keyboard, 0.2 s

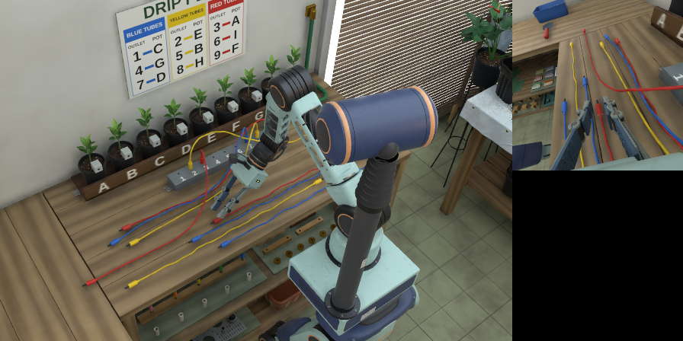R -59 1431 1155, -57 72 -40, -57 0 82, 25. Base. Camera 1486, 3 73 68, 100 -4 0

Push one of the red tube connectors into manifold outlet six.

> d1 f8 w1 j1
